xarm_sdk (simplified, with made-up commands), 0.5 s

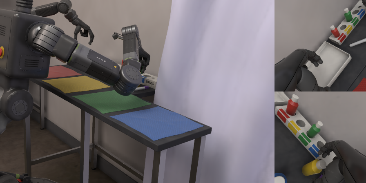R 568 -144 84, -1 0 -100, 97 26 -1, 64, tips 15 7 124, 24 86 125, 6 87 125, -10 40 66, -21 39 60. L 503 264 170, 0 -1 -100, -94 35 0, 62, tips 15 -8 124, 23 -85 126, 6 -86 125, -10 -40 66, -22 -39 59. Base. Camera -506 -1336 445, 65 71 -28, 75 -66 7
right.set_servo_cartesian([567.6, -144.1, 83.8, -179.7, -0.1, 105.0])
right.set_gripper_position(567)
right.move_thumb(15.1, 7.4, 124.3)
right.move_index(23.8, 86.4, 125.4)
right.move_middle(6.2, 86.7, 125.3)
right.move_ring(-9.8, 40.1, 66.5)
right.move_little(-21.5, 39.1, 60.0)
left.set_servo_cartesian([502.7, 263.6, 170.4, -179.9, -0.4, -110.6])
left.set_gripper_position(552)
left.move_thumb(14.6, -7.9, 124.1)
left.move_index(23.5, -84.9, 125.5)
left.move_middle(6.3, -85.5, 125.3)
left.move_ring(-10.2, -40.4, 65.7)
left.move_little(-21.7, -39.4, 59.4)
base.move(0.0, 0.0, 0.0)

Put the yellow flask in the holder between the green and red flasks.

right.set_servo_cartesian([567.7, -144.2, 68.5, -179.8, -0.1, 104.9])
right.set_gripper_position(570)
right.move_thumb(15.2, 7.2, 124.3)
right.move_index(23.7, 86.9, 125.4)
right.move_middle(6.2, 86.8, 125.3)
right.move_ring(-10.3, 40.7, 65.8)
right.move_little(-21.3, 39.1, 60.1)
left.set_servo_cartesian([502.8, 263.7, 170.4, -179.8, -0.3, -110.6])
left.set_gripper_position(551)
left.move_thumb(14.7, -8.2, 124.1)
left.move_index(23.5, -85.1, 125.5)
left.move_ring(-10.3, -41.0, 65.8)
left.move_little(-21.2, -39.5, 58.7)
